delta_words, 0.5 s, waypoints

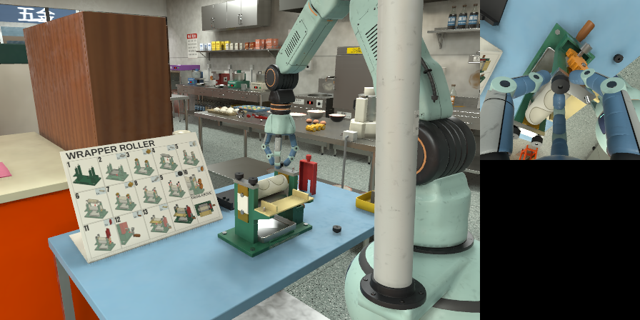R 117 303 1042, 0 100 0, 75 0 -67, 30, tips 0 -23 146, 19 11 146, -21 10 146. Base. Camera 501, 0 27 96, 100 0 0

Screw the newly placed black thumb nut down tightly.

R right 0 ccw 63 open 2t500499501i501501501m500501501 B500500500
